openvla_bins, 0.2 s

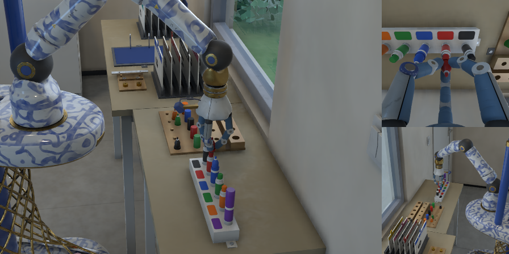R 55 45 1436, -3 87 50, 34 -46 82, 11, tips 0 -12 145, 12 7 146, -12 7 146. Base. Camera 867, 3 -87 -49

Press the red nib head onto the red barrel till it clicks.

128 130 130 128 128 128 0 128 128 128 128 128 128 128 128 128 128 128 128
